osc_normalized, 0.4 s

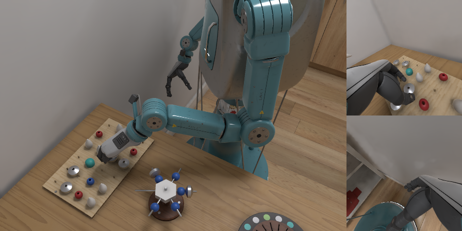R 195 -227 562, -16 77 -61, 78 -28 -56, 96, tips 15 -12 123, 21 106 124, 4 106 125. L 460 276 800, 21 -31 -93, -83 -56 0, 24, tips 15 -19 125, 15 -74 125, 7 -44 74. Base. Camera 333 858 1598, -7 -67 -74, -99 10 0

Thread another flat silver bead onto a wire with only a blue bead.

[0.000, 0.000, 0.000, 0.000, 0.000, 0.000, -1.00, 0.000, 0.000, 0.000, 0.000, 0.000, 0.000, 0.000, 0.000, 0.000, 0.012, -0.009, -0.090, 0.000, 0.000, 0.000, 0.48, 0.000, 0.000, 0.000, 0.000, 0.000, 0.000, 0.000, 0.000, 0.000, 0.000, 0.000, 0.000]
